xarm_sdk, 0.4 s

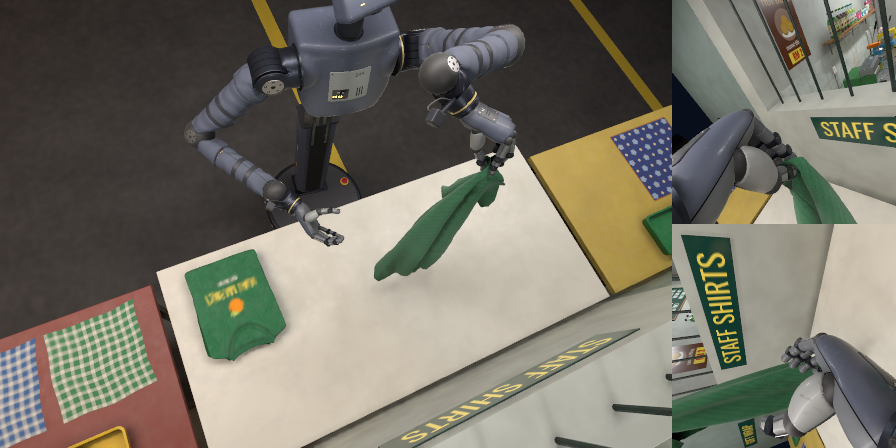R 484 -120 419, 35 86 38, 81 -7 -58, 74, tips 15 2 124, 21 91 125, 4 91 125, -13 91 121, -28 93 108. L 579 129 862, 45 18 -88, -52 -74 -42, 0, tips 14 -35 125, 22 -50 126, 2 -49 126, -13 -47 122, -27 -49 109. Base. Camera 865 -364 1584, -31 19 -93, 27 96 11
right.set_servo_cartesian([483.6, -119.7, 418.7, -57.2, -46.0, -46.9])
right.set_gripper_position(651)
right.move_thumb(15.2, 2.4, 124.2)
right.move_index(21.0, 91.0, 125.2)
right.move_middle(4.0, 90.8, 125.5)
right.move_ring(-12.6, 91.3, 121.2)
right.move_little(-27.5, 92.6, 108.0)
left.set_servo_cartesian([578.6, 129.0, 862.0, -154.2, -13.5, -41.8])
left.set_gripper_position(0)
left.move_thumb(14.3, -35.3, 124.9)
left.move_index(21.8, -50.3, 125.7)
left.move_middle(1.6, -49.4, 125.9)
left.move_ring(-12.8, -47.1, 121.8)
left.move_little(-27.5, -48.7, 109.4)
base.move(0.0, 0.0, 0.0)

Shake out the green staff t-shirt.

right.set_servo_cartesian([508.3, -139.3, 414.8, -52.0, 2.8, -51.7])
right.move_thumb(15.3, 2.5, 124.2)
right.move_middle(3.9, 91.0, 125.5)
right.move_ring(-12.7, 91.4, 121.2)
right.move_little(-27.2, 92.6, 108.1)
left.set_servo_cartesian([578.4, 128.8, 862.3, -154.2, -13.6, -41.7])
left.move_thumb(19.3, -72.5, 106.1)
left.move_index(18.2, -28.4, 114.7)
left.move_middle(4.8, -37.2, 119.5)
left.move_ring(-12.7, -46.9, 121.7)
base.move(0.1, 0.0, 0.0)
